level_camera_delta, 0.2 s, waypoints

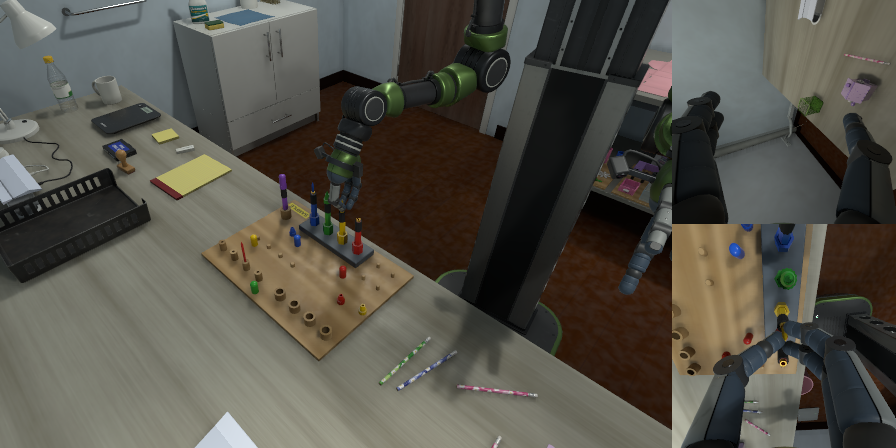R 14 617 799, 0 100 8, 60 -6 80, 0, tips 0 -7 146, 12 8 148, -12 5 146. L 366 369 352, -52 51 -69, 31 86 41, 126, tips 0 75 145, 12 -74 147, -12 -74 147. Base. Camera 775, 0 65 76, 100 1 0

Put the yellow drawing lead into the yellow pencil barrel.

R500500500500500500501t500497500i500503500m500504500 L500500500 B500500500
